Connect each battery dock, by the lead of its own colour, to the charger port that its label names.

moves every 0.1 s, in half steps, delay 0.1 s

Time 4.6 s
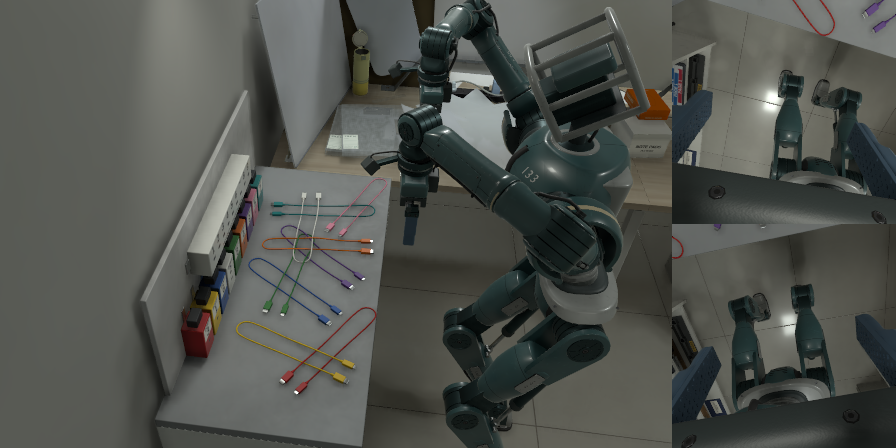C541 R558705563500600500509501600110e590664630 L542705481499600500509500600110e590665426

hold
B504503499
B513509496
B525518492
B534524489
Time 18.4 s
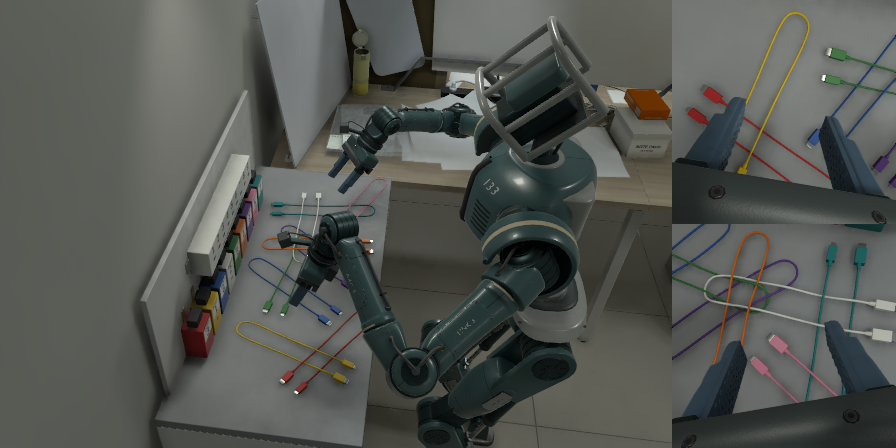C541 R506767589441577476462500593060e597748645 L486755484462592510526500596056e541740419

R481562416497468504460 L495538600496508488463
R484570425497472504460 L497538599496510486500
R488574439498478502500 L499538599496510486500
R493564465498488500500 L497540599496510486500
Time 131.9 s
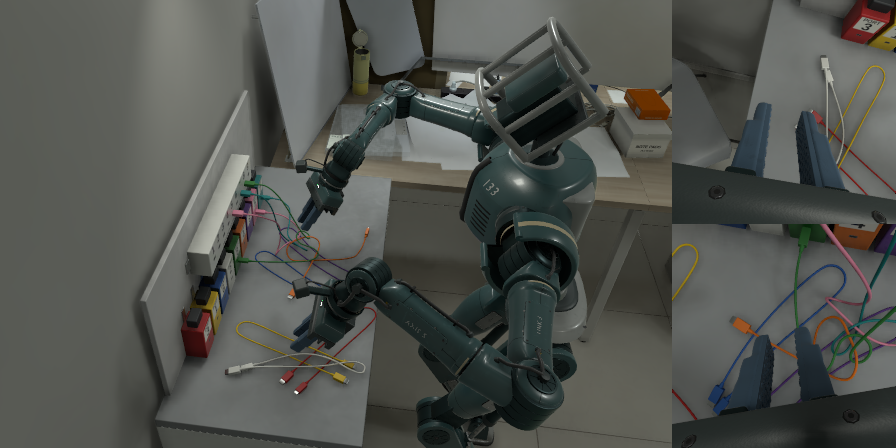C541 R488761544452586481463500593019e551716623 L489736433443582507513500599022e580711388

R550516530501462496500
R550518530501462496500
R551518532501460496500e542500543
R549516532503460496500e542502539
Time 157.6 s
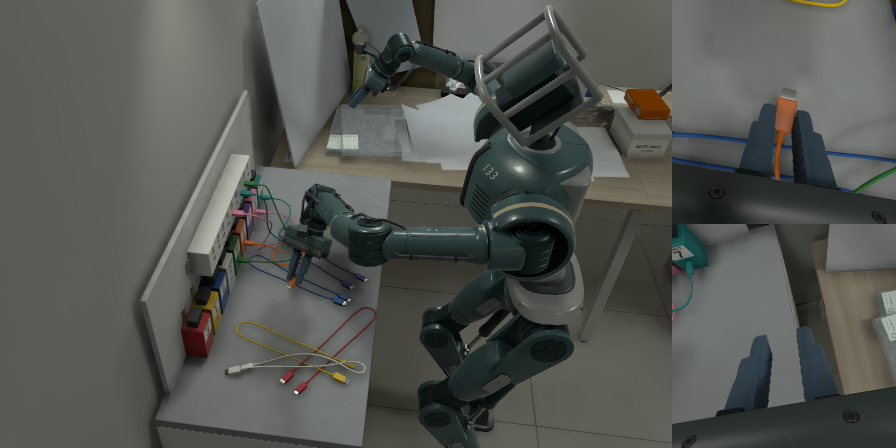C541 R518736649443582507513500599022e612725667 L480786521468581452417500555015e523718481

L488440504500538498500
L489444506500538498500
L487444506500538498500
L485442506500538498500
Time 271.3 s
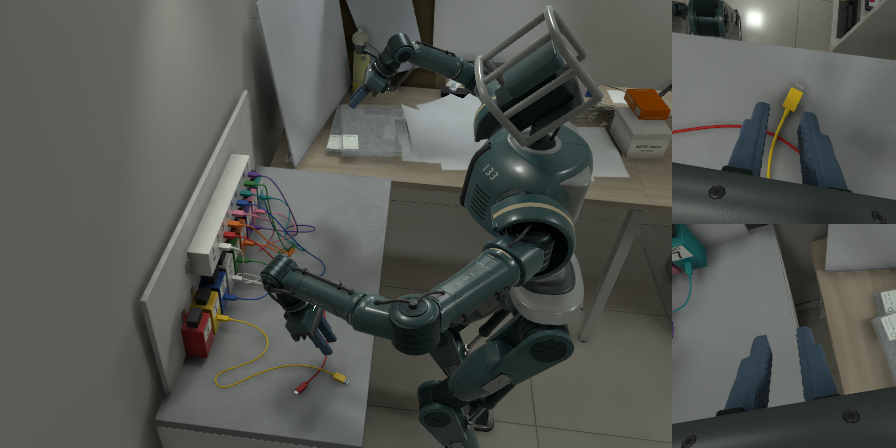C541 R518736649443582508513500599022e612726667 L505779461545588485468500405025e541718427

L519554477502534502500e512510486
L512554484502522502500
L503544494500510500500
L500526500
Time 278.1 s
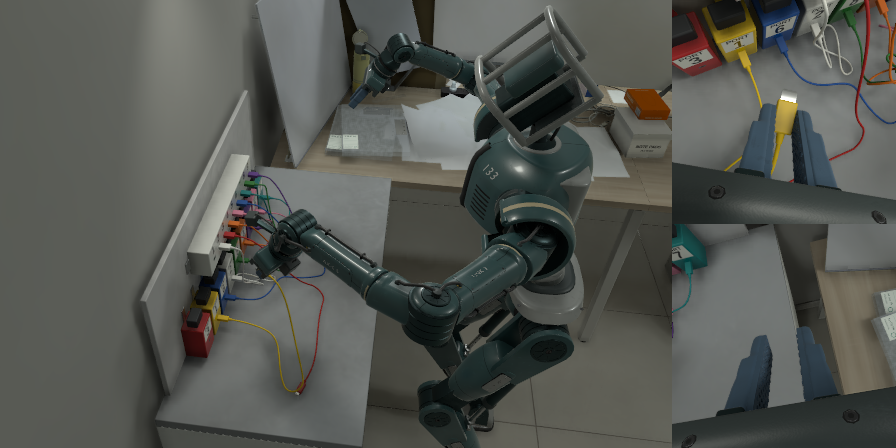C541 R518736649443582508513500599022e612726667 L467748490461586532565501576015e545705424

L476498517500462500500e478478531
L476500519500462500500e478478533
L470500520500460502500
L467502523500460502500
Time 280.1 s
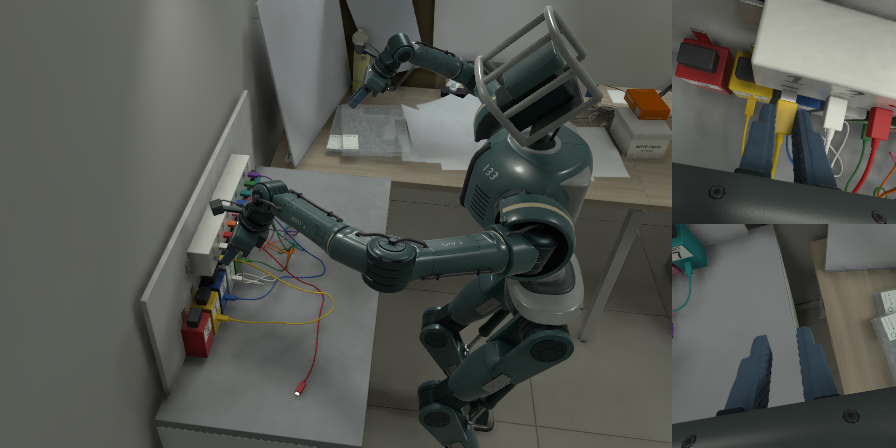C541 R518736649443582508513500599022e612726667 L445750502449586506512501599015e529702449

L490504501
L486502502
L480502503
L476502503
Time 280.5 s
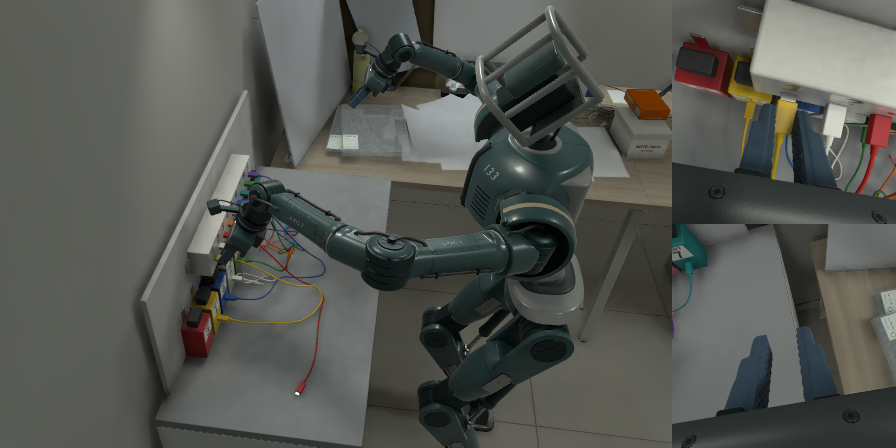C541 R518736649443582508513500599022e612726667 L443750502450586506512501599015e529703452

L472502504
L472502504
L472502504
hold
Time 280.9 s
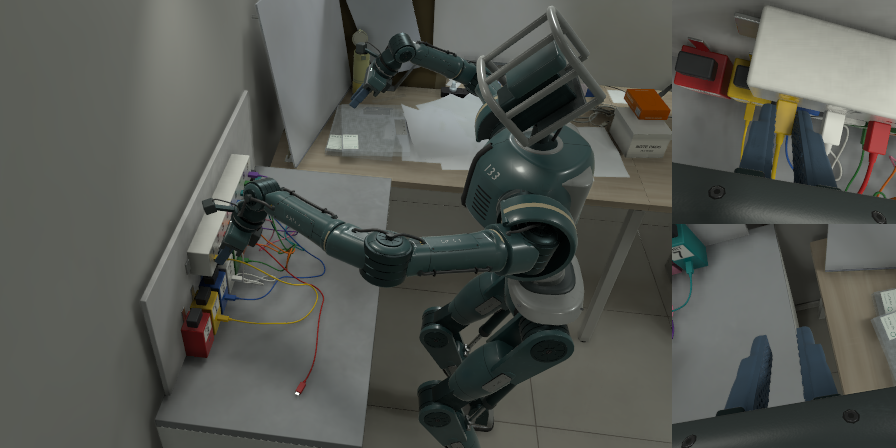C541 R518736649443582508513500599022e612726667 L442750502451587505512501599015e528703454

hold
hold
hold
L488500502
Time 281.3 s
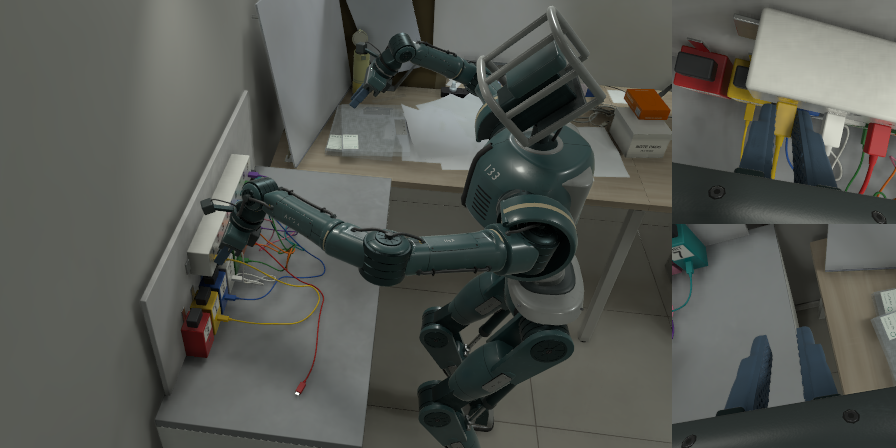C541 R518736649443582508513500599022e612726667 L442750502452588505512501599015e528703455

L498500500e506492483
L500500500e504492487
L500500502501500504510
L500500502500500502507
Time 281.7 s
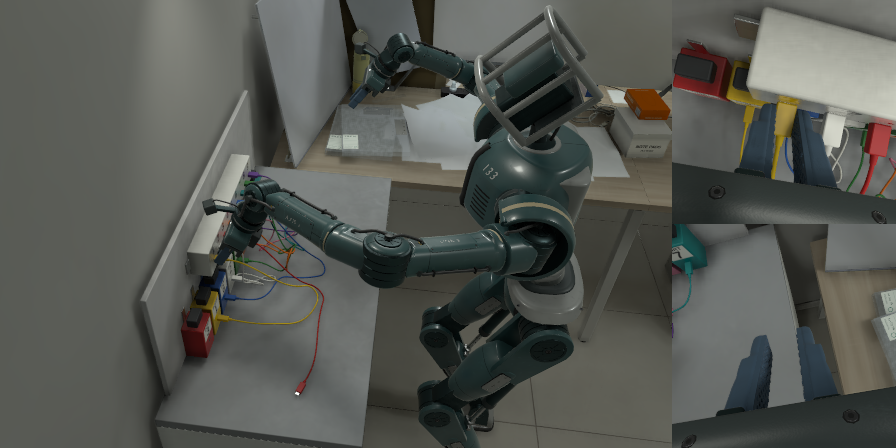C541 R518736649443582508514500599022e612726667 L442750502450586506512501599015e528702452

L500500500
hold
hold
hold
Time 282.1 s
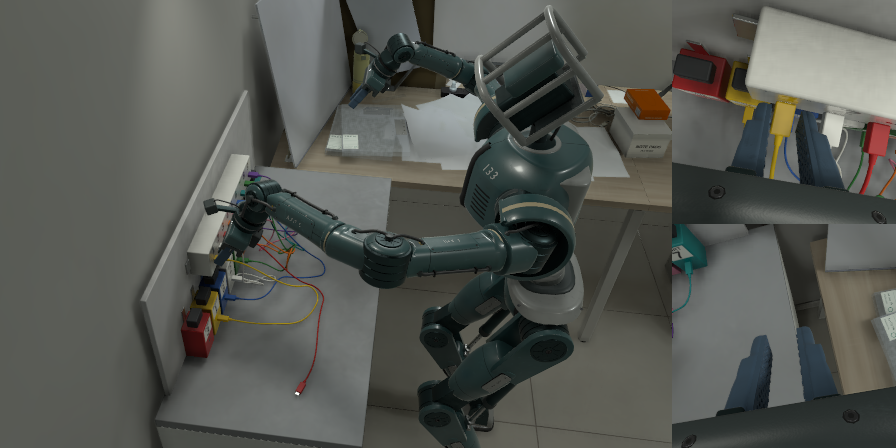C541 R518736649443582508513500599022e612726667 L442750502449586506512501599022e528702452

hold
L510486499
L524470495
L547456486500496500500
L563454476500490500500
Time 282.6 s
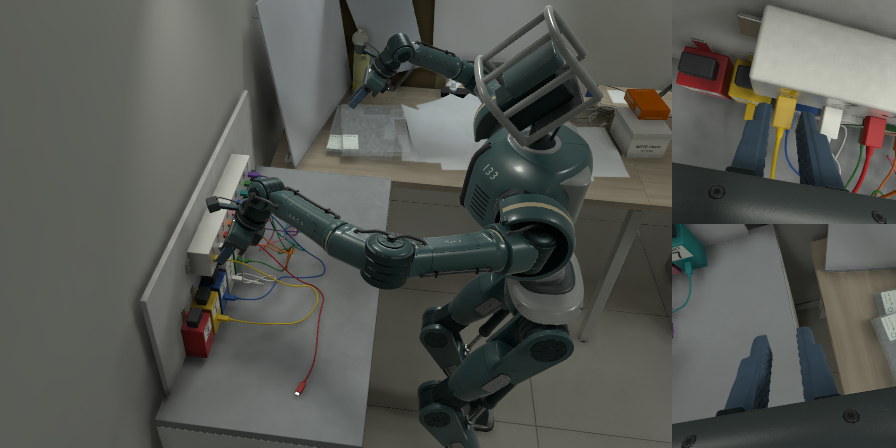C541 R518736649443582508513500599022e612726667 L445746501449586506512501599022e531699447

L569470461500480502500e535472443
L568492447500470502500e535480445
L563508439500462500500
L556514438500460500500
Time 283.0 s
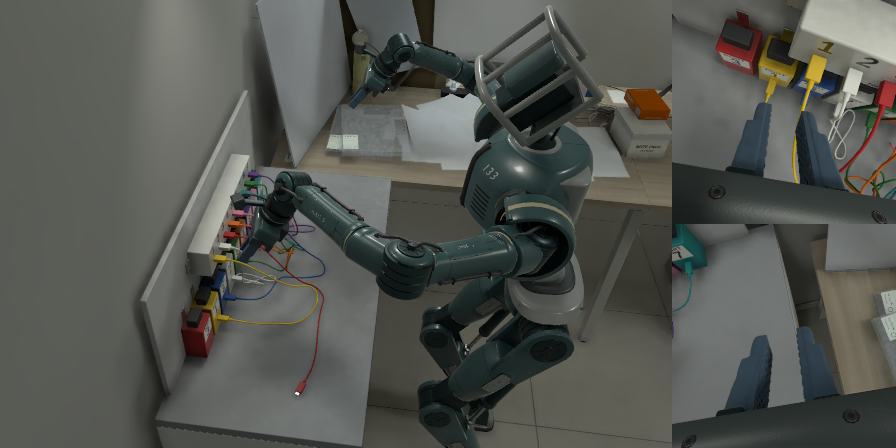C541 R518736649443582508513500599022e612726667 L460742492447585497495500600022e538695436

L551520441498462502500
L547528441498462502500
L543538444498462502500
L538548449498462500500
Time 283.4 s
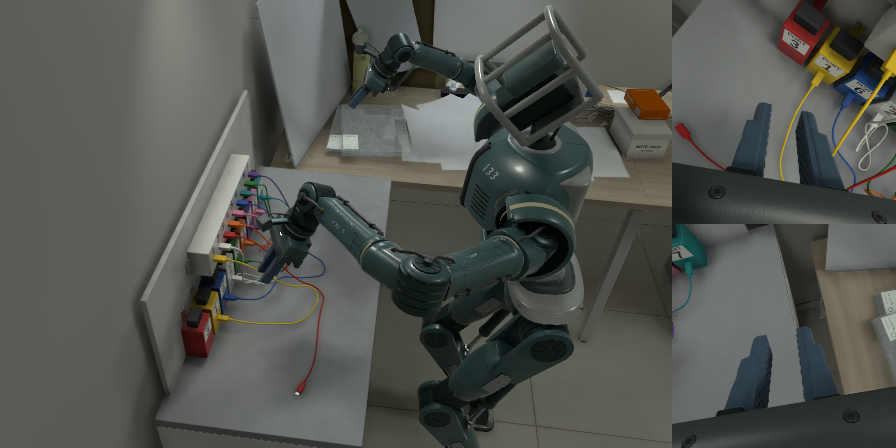C541 R518736649443582508513500599022e612726667 L469746481448584484470500595022e542696430

L534554451498462500500e508510487
L532556451500462500500
L530556454500462502500
L532558453498460502500
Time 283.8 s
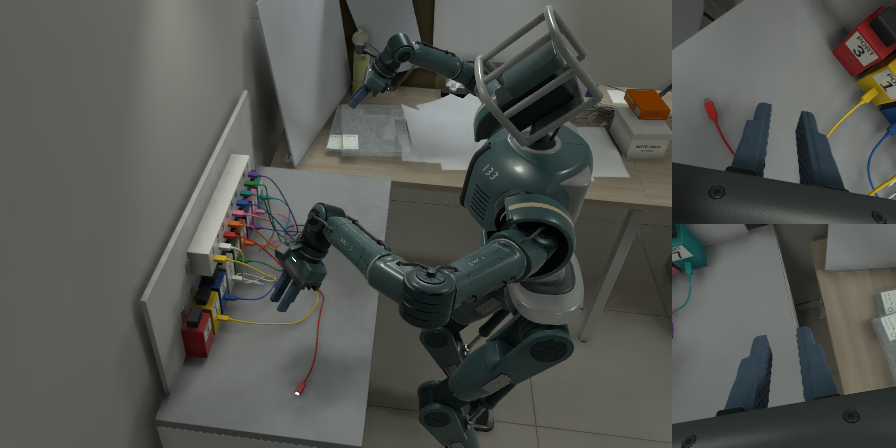C541 R518736649443582508513500599022e612726667 L478758469455584468442500582022e544701425

L532558453498462502500
L530558454498462500500
L530558454498462500500
L529560456498462500500
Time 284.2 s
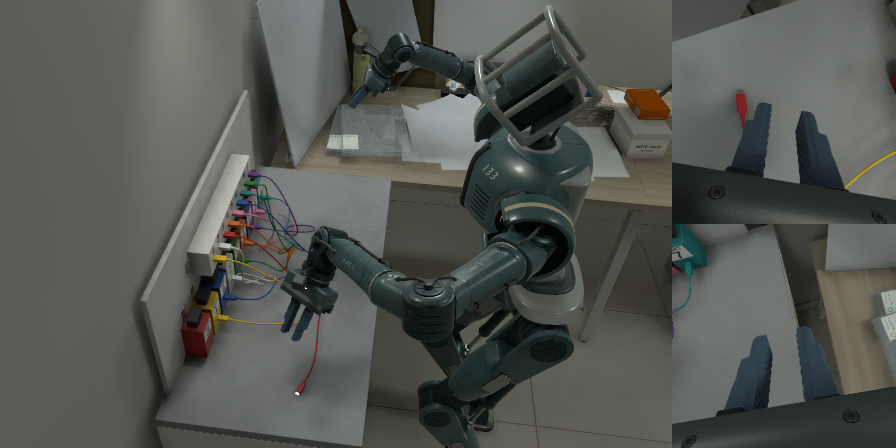C541 R518736649443582508513500599022e612726667 L484769460464583457424500565022e545705424

L525572460498468500500e494526503
L518580471498474500500e489524509
L510570485498484500500
L503550496
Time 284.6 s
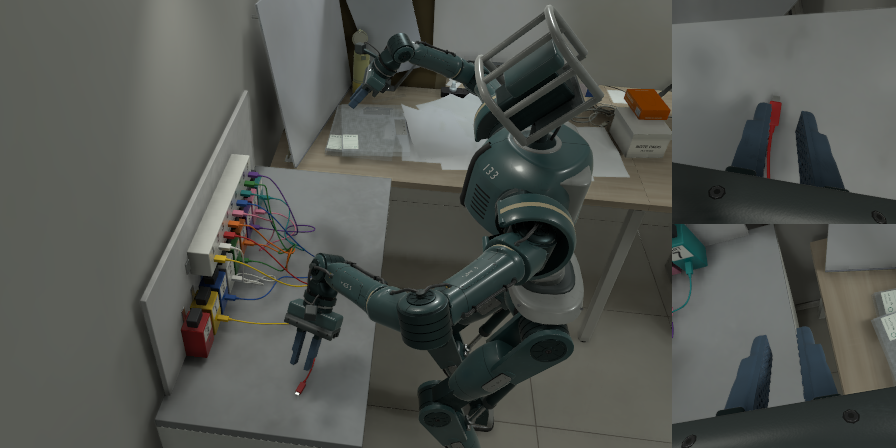C541 R518736649443582508513500599022e612726667 L489786452476582448410500543022e543712425

L500524500
L500508500
L498500500
hold
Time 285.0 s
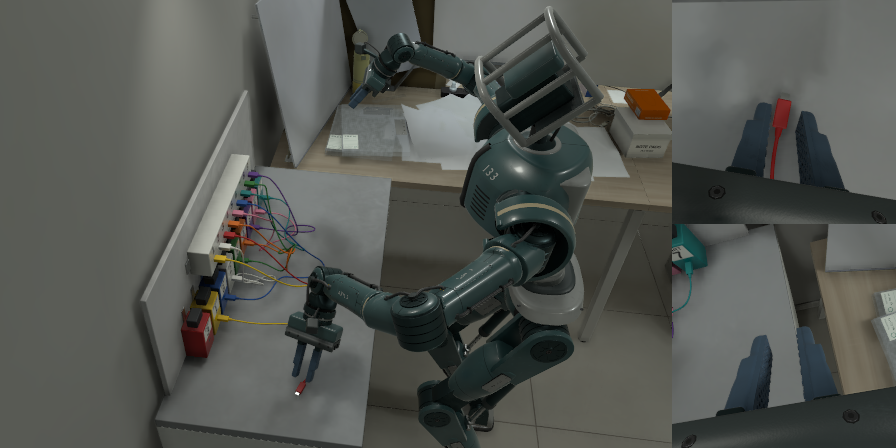C541 R518736649443582508513500599022e612726667 L489791451476582447409501542022e542714426

L500502500
L497514494
L495526491
L497530492
L500526498500500502500
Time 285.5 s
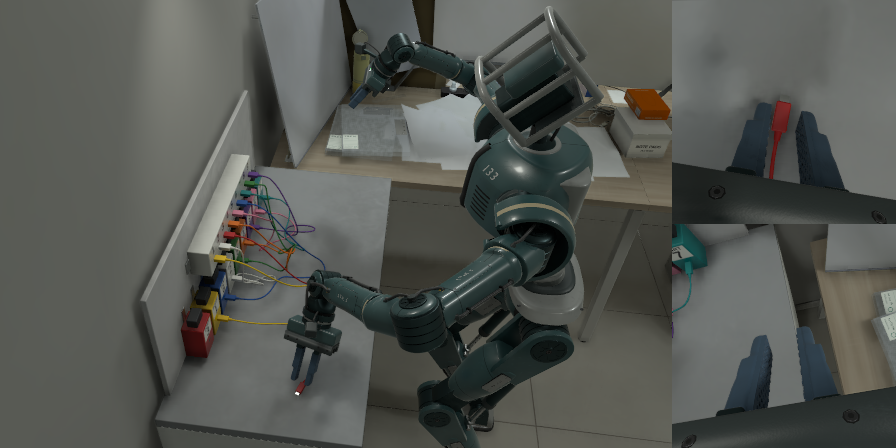C541 R518736649443582508513500599022e612726667 L488794450476582447409501542022e542716426

hold
L500504500
hold
L500500500500500500478
hold
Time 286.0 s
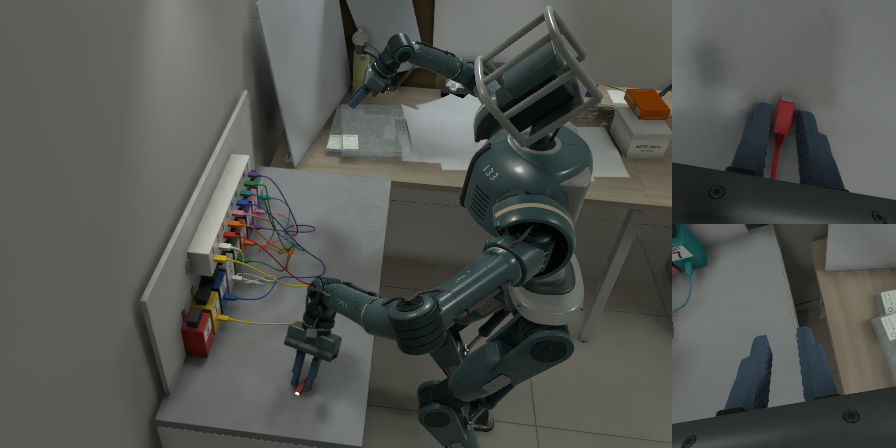C541 R518736649443582508513500599022e612726667 L488797450475581447409500542022e542717427

hold
hold
hold
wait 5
L500486500
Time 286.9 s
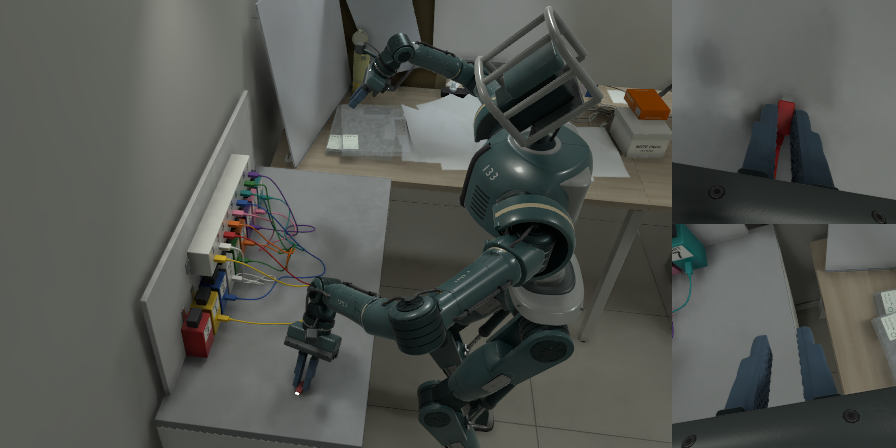C541 R518736649443582508513500599022e612726667 L488797450476581447409500542012e542717427

L498468500500502500500
L496448503500510500500
L493438505500518500500e516468484
L483444512500528500500
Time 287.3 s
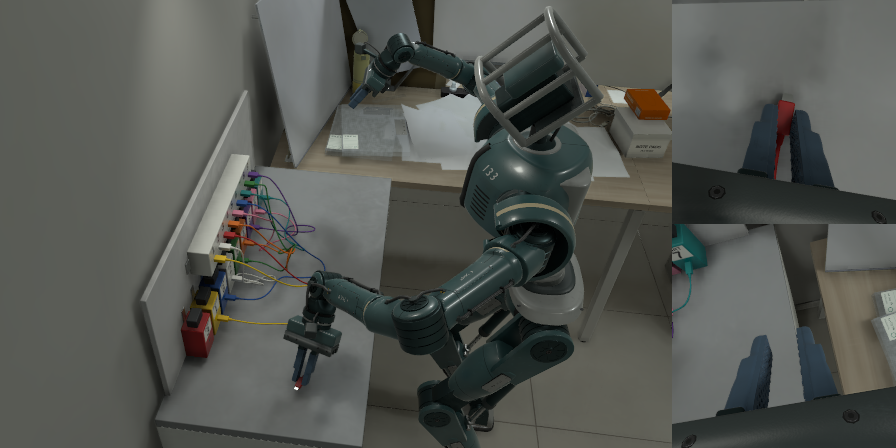C541 R518736649443582508513500599022e612726667 L488791450474582448411500545012e543714425

L474458518500534498500
L467478523500536500500
L461490525500536500500
L459498528500536500500
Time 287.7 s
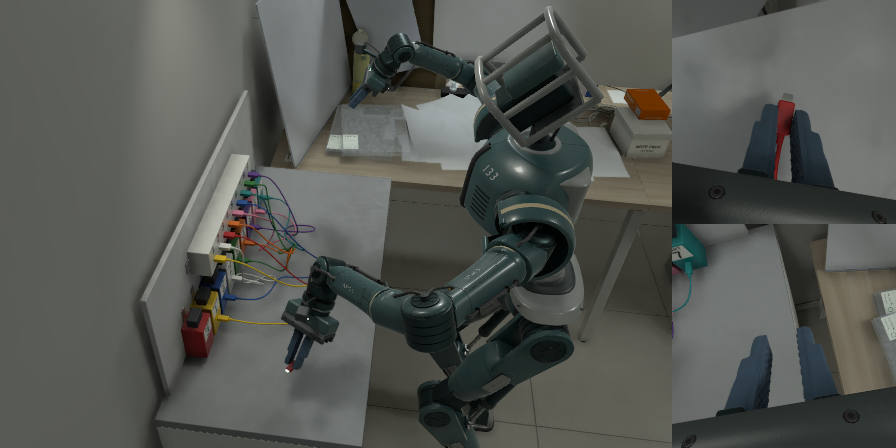C541 R518736649443582508513500599022e612726667 L483782454463582456423500564012e546710423

L458500530500536500500
L458502530500536500500e491496509
L458500530500536500500e491494509
L459500530500536500500e495494507
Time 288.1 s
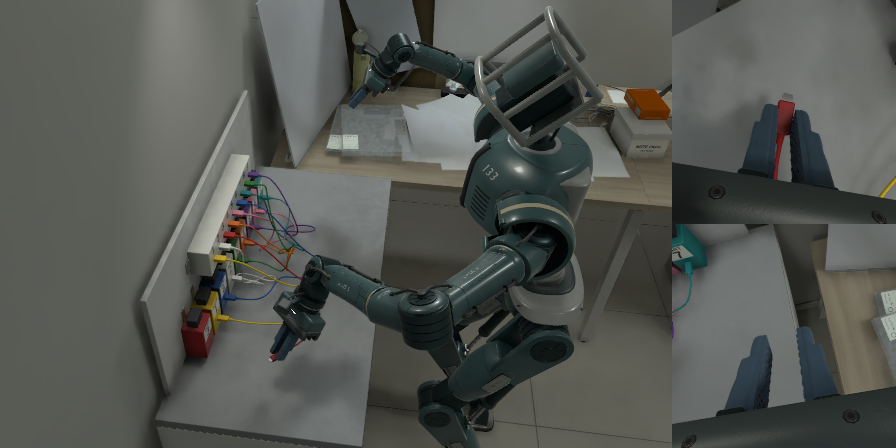C541 R518736649443582508513500599022e612725667 L473781461452582468446501584012e544709425

L459502530502536500500
L459502528502536500500
L459502530500538502500
L459508528500536502500
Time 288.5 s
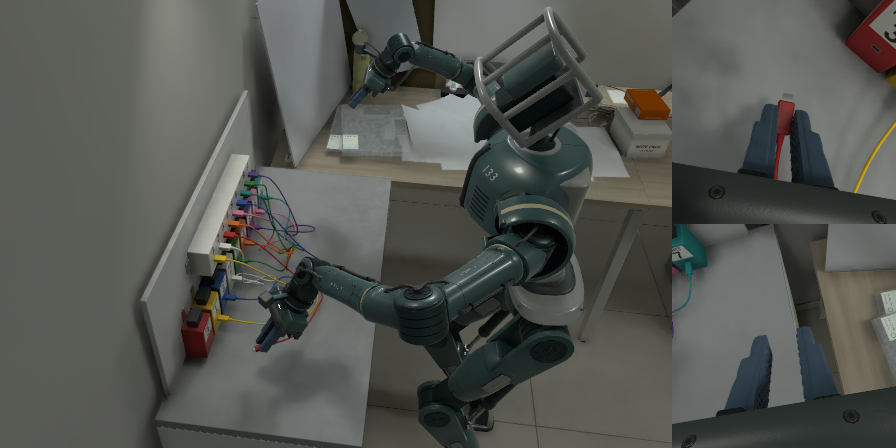C541 R518736649443582508513500599022e612726667 L464782467445582482470501595012e542709426

L459510528500536500500
L459510528500536500500
L459512526500536500500e486500518
L453520522502532500500
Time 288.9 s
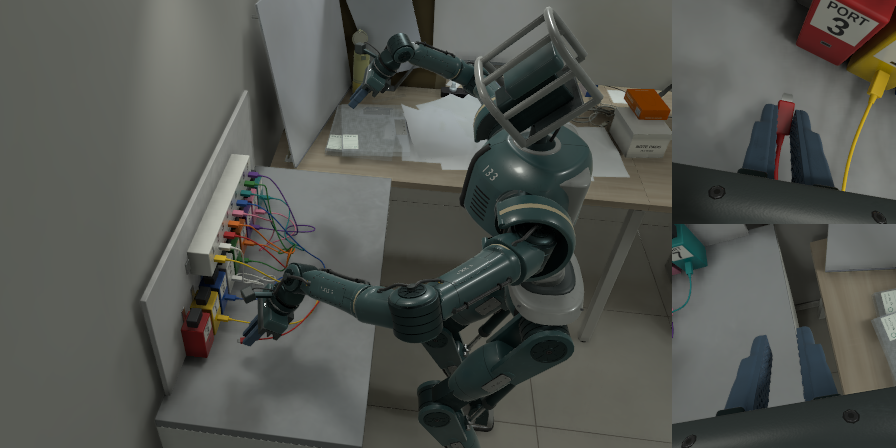C541 R518736649443582508513500599022e612726667 L456783472442582495493501600012e540711429

L448524519500526500500
L455526514500516500500
L469520506
L482510502500502500500
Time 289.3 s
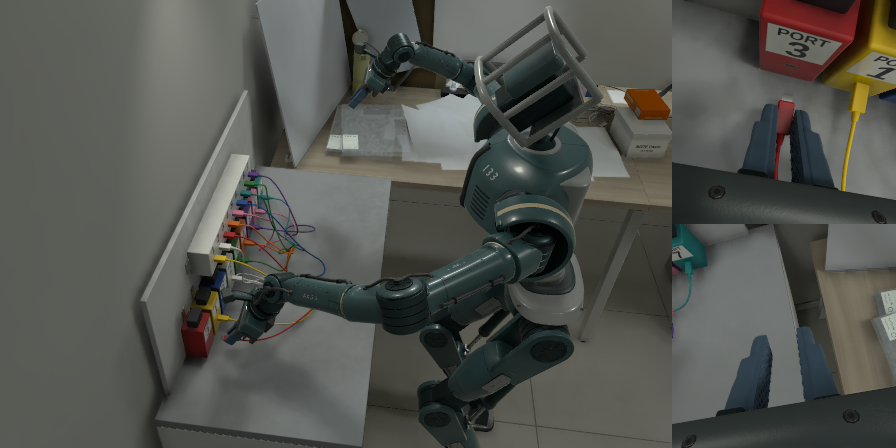C541 R518736649443582508513500599022e612726667 L446788476443582506512500599012e536714435

L494502501
hold
hold
hold
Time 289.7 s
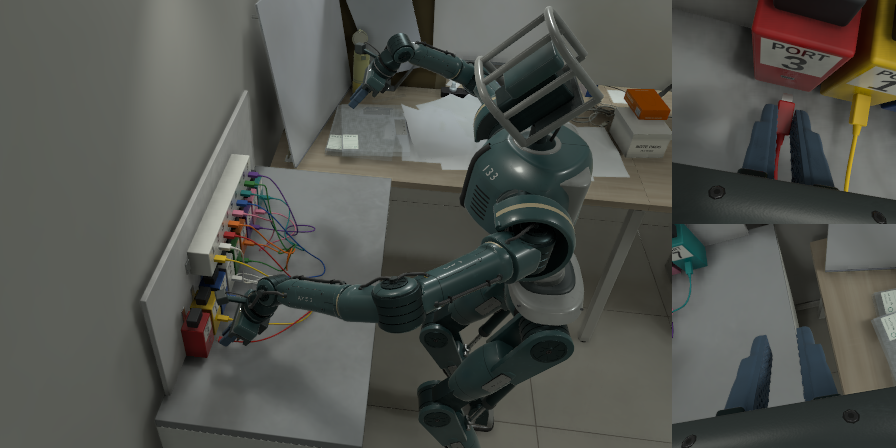C541 R518736649443582508513500599022e612726667 L444789476443582507513500599012e534715437

hold
L492498497
L483498496
L484500500
L488502502
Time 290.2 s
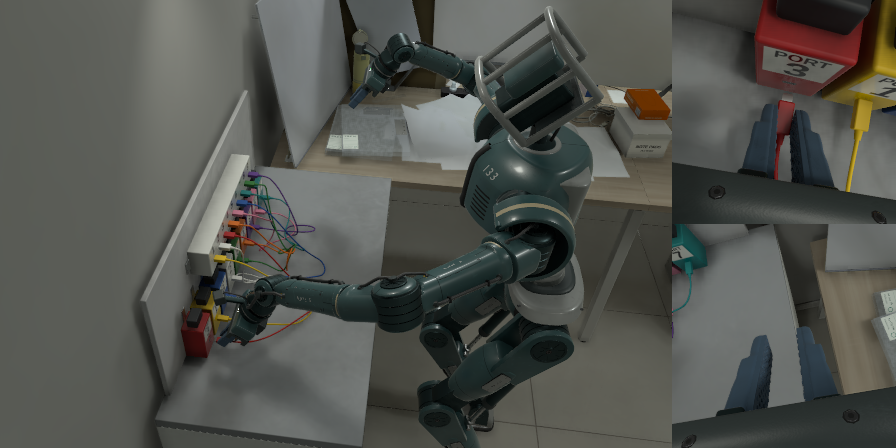C541 R518736649443582508513500599022e612726667 L442789476443582507513500599012e534716438

L490502499
L492502501
L490502501
L486502502
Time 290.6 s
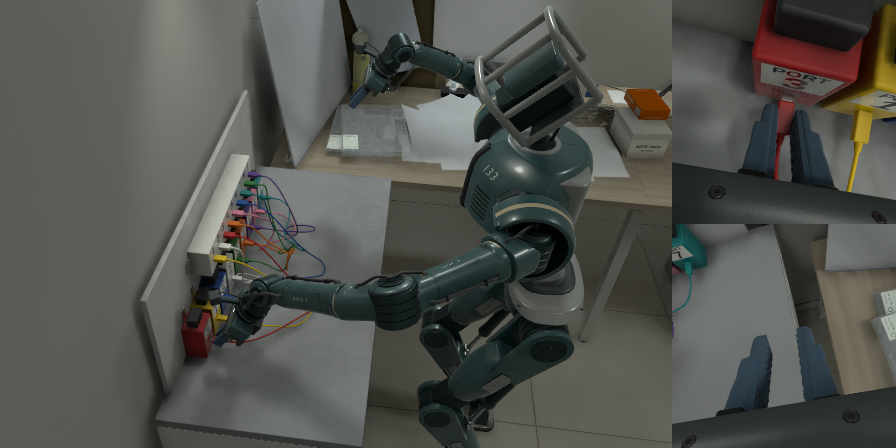C541 R518736649443582508513500599022e612726667 L440789476443582507513501599012e533717440

L482502502
L478502503
L474502503
L474502503
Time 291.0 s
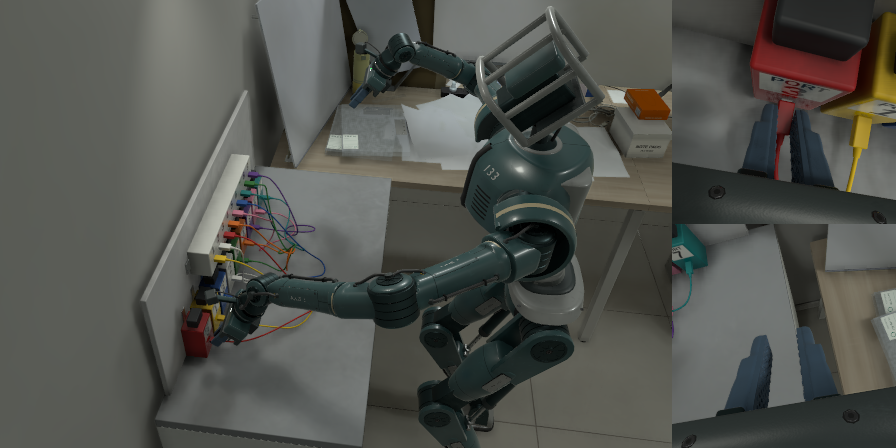C541 R518736649443582508513500599022e612726667 L439789476444583507513501599012e532718442

hold
hold
L488500502
L498500500
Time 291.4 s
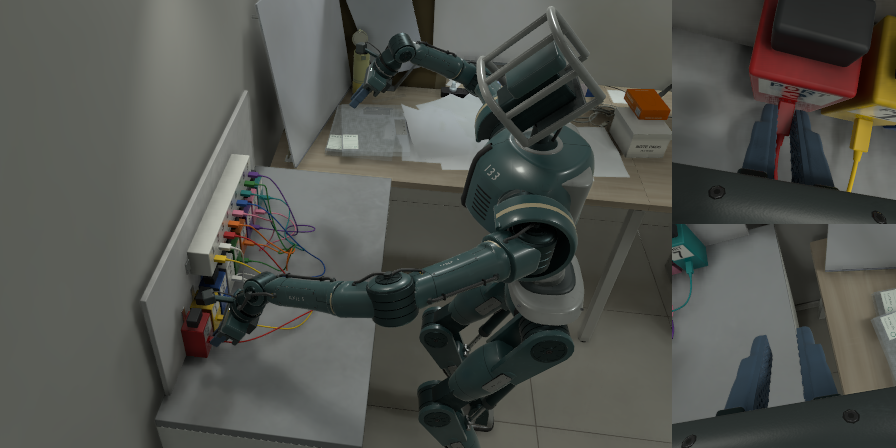C541 R518736649443582508513500599022e612726667 L439789476445583506513501599012e532718442

L500500500e499490496
L500500502500500502510e498492502
L498500502500500500507
hold
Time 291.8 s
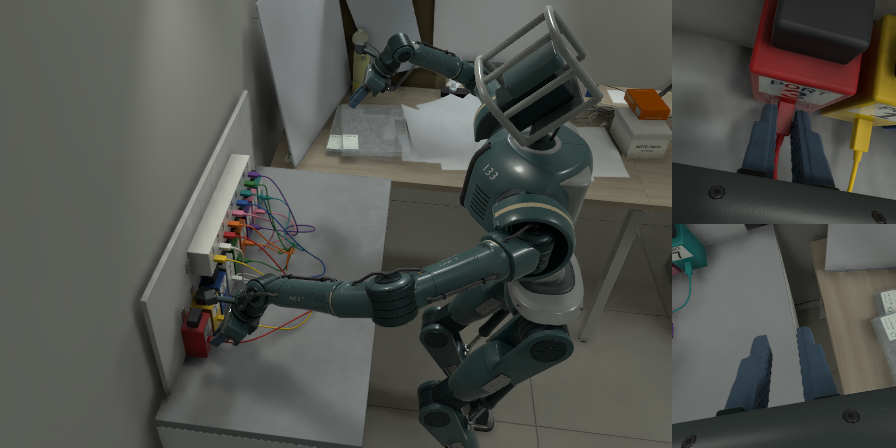C541 R518736649443582508514500599022e612726667 L438789476443582507513501599017e532716441

hold
hold
hold
L510488499
L522474495
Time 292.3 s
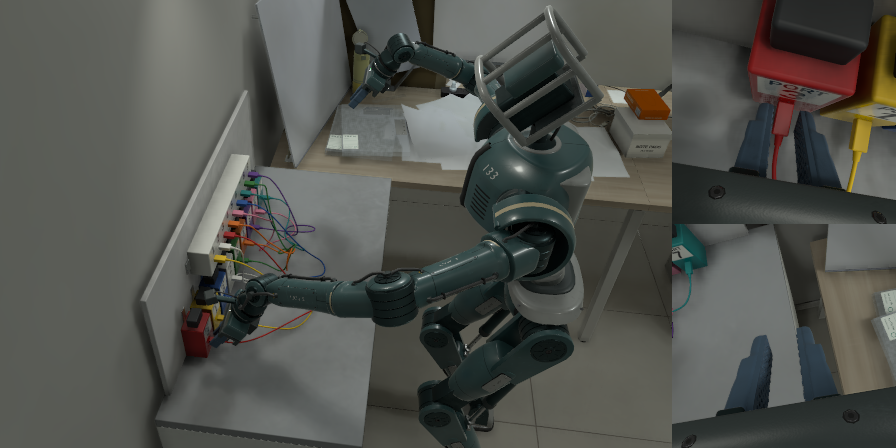C541 R518736649443582508513500599022e612726667 L439789476443582507513501599019e532716441

L539456489
L550444481
L559436472
L564434465500500500500
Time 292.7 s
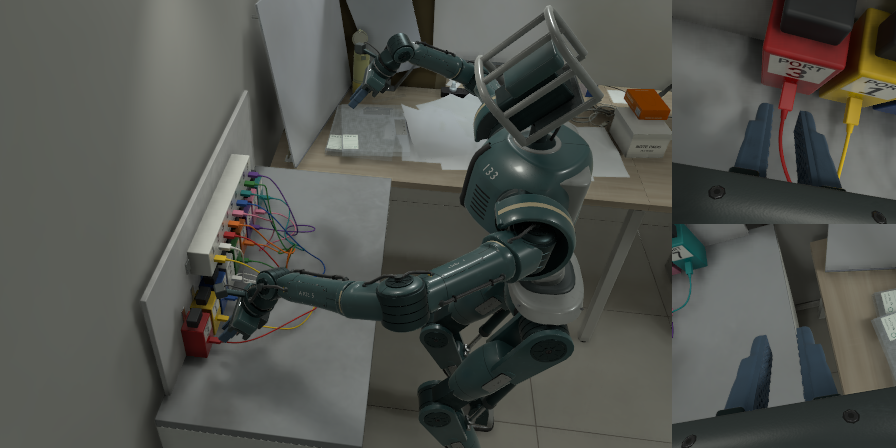C541 R518736649443582508513500599022e612726667 L448779473443582507513501599019e540709430

L566432461e562468435
L565432457e567474439
L565434457e567482445
L565436457
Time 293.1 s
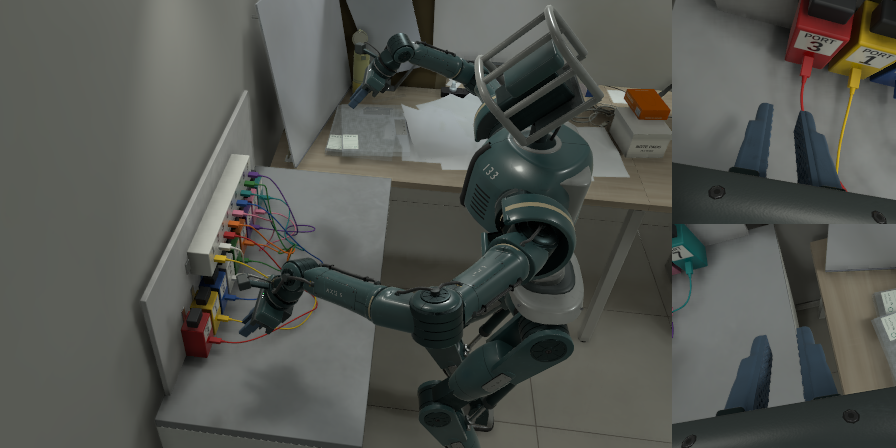C541 R518736649443582508513500599022e612725667 L460767466443582507513501599019e550704419

L565436455
L565434455
L563434457
L563436457
